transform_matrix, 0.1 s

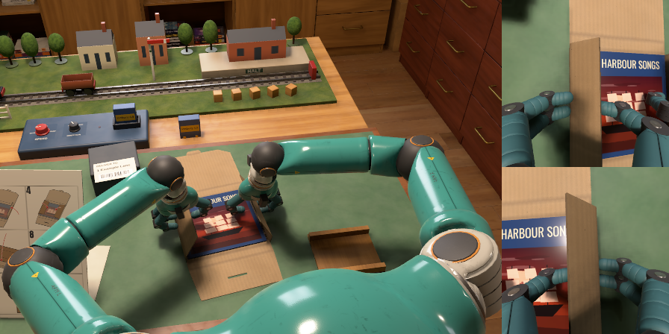R 592 -105 6, 34 4 -94, -4 -100 -6, 31, tips 0 -25 129, 12 24 131, -12 22 130. L 595 55 27, 33 -18 -93, -12 -98 15, 32, tips 0 24 129, 12 -23 130, -12 -27 133. Base. Camera -270 212 920, 72 -26 -65, -35 -94 0
right matrix: 0.938 -0.044 0.344 0.592 -0.061 -0.997 0.039 -0.105 0.342 -0.058 -0.938 0.006; gripper: 0.031; thumb: 0.000 -0.025 0.129; index: 0.012 0.024 0.131; middle: -0.012 0.022 0.130
left matrix: 0.937 -0.117 0.329 0.595 -0.059 -0.982 -0.182 0.055 0.345 0.151 -0.926 0.027; gripper: 0.032; thumb: 0.000 0.024 0.129; index: 0.012 -0.023 0.130; middle: -0.012 -0.027 0.133
base: 0.000 0.000 0.000

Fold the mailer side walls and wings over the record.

right matrix: 0.938 -0.047 0.344 0.591 -0.062 -0.997 0.034 -0.108 0.341 -0.053 -0.938 0.005; thumb: 0.000 -0.026 0.131; index: 0.012 0.023 0.130; middle: -0.012 0.021 0.130
left matrix: 0.936 -0.163 0.311 0.577 -0.059 -0.947 -0.317 0.066 0.346 0.278 -0.896 0.037; gripper: 0.033; thumb: 0.000 0.024 0.130
